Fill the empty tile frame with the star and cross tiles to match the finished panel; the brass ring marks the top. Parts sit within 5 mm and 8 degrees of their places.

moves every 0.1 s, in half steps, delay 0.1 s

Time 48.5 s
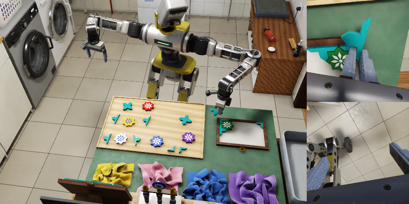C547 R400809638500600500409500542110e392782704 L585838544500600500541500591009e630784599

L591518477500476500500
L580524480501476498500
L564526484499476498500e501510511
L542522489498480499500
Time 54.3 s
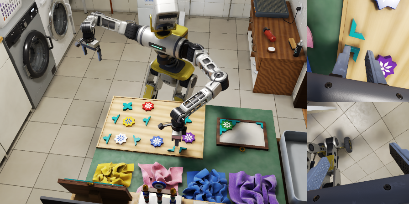C547 R391809644500600500417500555110e393781711 L515838492500600500518500598028e571771538

R502498500 L506498503
hold
hold
hold
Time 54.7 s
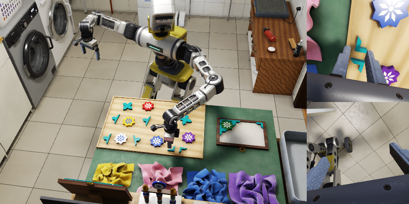C547 R389809645500600500418500558110e393781712 L510838491500600500520500598028e566771534

hold
R500500500
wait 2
L498526502
L498550502500498500500
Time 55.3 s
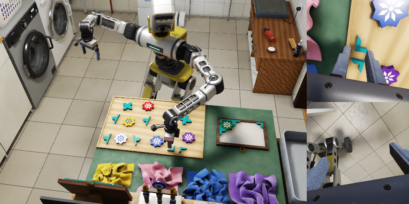C547 R389809645500600500418500558110e393781712 L510838490500600499520501598028e566771534

L498556502
L498546500
L500532500
L500518500
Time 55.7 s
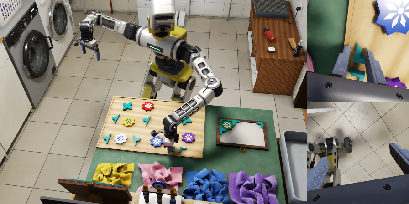C547 R389809645500600500418500558110e393781712 L509849491500600500519500598028e565776533

L500508500
hold
hold
L500500500500500500472
hold
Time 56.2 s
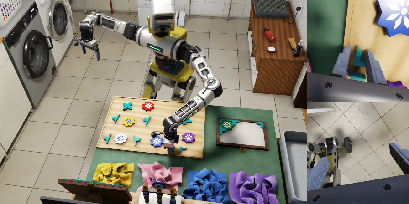C547 R389809645500600500418500558110e393781712 L509851491500600500519500598028e565777533

hold
hold
hold
hold
L500484500
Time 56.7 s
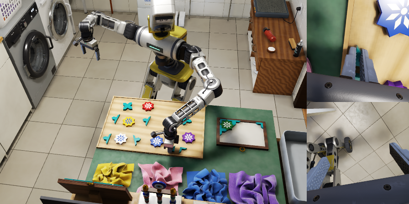C547 R389809645500600500418500558110e393781712 L509851491500600500519500598009e565777533

L502468500
L510462501
L524466502
L546470502e541486515
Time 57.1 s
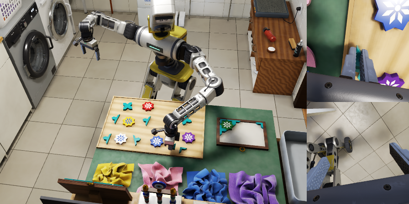C547 R389809645500600500418500558110e393781712 L511845491500600499519501598009e566775534

L564474505e552490520
L582478507500498500500e566496530
L596480506
L602488505
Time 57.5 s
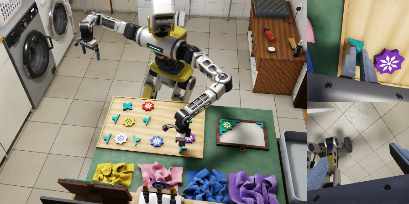C547 R389809645500600500418500558110e393781712 L527839492500600499519501598009e578773539

L602494505502498500500
L600500506
L600500506
L602500506
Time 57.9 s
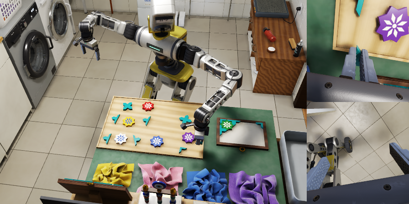C547 R389809645500600500418500558110e393781712 L549838493499600500518500598009e593776548

L600500506500498498500
L600500506
L600500504
L602502505
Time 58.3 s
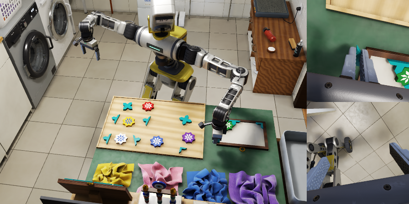C547 R389809645500600500418500558110e393781712 L569838494500600500517500599009e603781558

L602502506500498500500
L600500506
L600500506
L600500504498498498500e510514521
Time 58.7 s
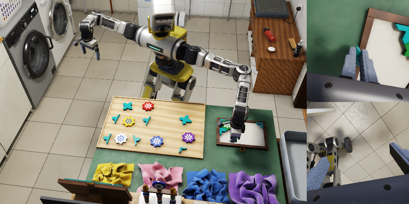C547 R389809645500600500418500558110e393781712 L594838496499600500516500599009e608783566

L602502506e509512515
L600510506e505504508
L598518506e500502500
L584524503500498500500
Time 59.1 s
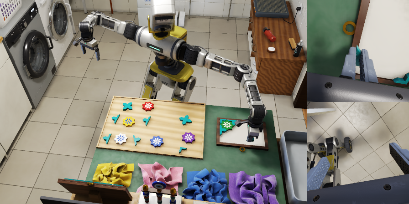C547 R389809645500600500418500558110e393781712 L617840497499600500515500599009e610785570

L568526502
L546522502
L528514500
L512506499500500498500
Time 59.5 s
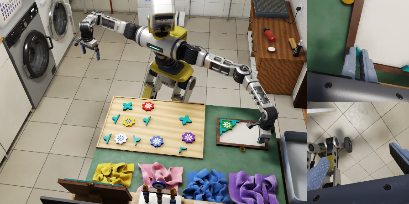C547 R389809645500600500418500558110e393781712 L630845498499600500514500599009e609785567

hold
hold
L502502498
L504504496
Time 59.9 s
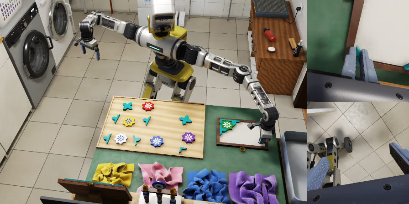C547 R389809645500600500418500558110e393781712 L631845498500600500514500599009e609784566

L502510496
L500514498
L500518500
L500520500
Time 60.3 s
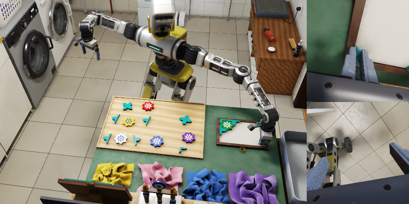C547 R389809645500600500418500558110e393781712 L631848497500600500514500599009e608784565

L500516500
L500508500500500500510
L500504500500500500509
hold
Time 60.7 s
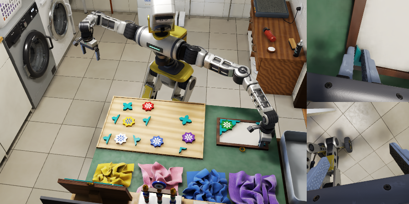C547 R389809645500600500418500558110e393781712 L631850497500600500514500599019e607784565

hold
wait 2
L500484500
L498468500
L488464503
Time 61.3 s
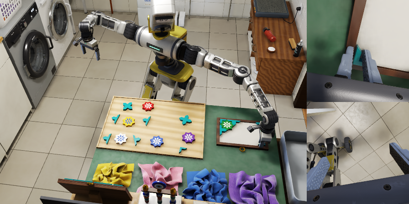C547 R389809645500600500418500558110e393781712 L631849497500600500515500599018e608784565

L475466506500502500522
L455470510
L436474517
L418478523500502500500e515522531
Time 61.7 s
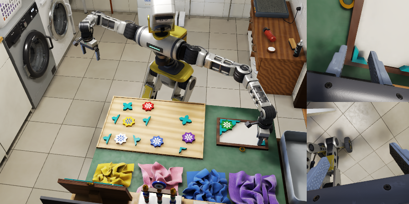C547 R389809645500600500418500558110e393781712 L627842498500600500515500599040e610785569

L403482526e512520527
L396490525500502502500
L396498525
L397502528502502500500
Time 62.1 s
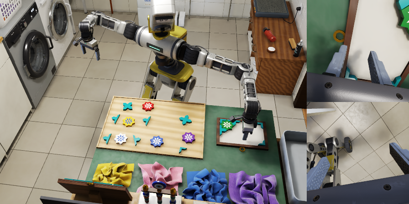C547 R389809645500600500418500558110e393781712 L605838504500600499517501599040e613788576

L397502528
L395502527502504502500
L396502525e492500481
L396500525
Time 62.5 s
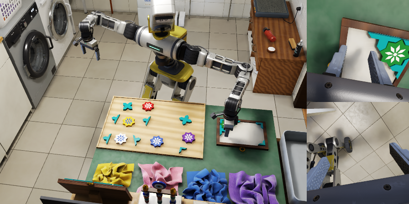C547 R389809645500600500418500558110e393781712 L586838509501600499518501598040e613787575

L396500525500502502500
L397502528
L398500526502502500500
L398500526502502500500
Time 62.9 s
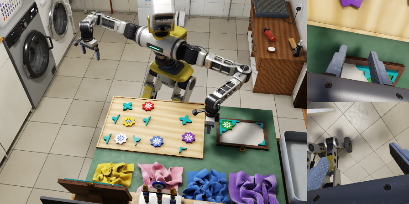C547 R389809645500600500418500558110e393781712 L560838516500600499520501598040e610785568

L398500526500502502500
L400500526500502502500
L398500526
L398500526500502500500
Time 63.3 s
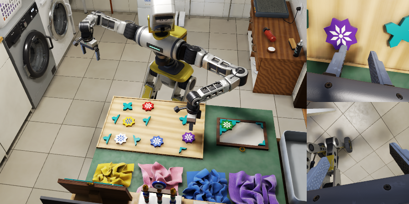C547 R389809645500600500418500558110e393781712 L540838521500600499521501598040e601779555

L398500526500504502500e425468442
L398498526
L400498524500502500500
L400500526
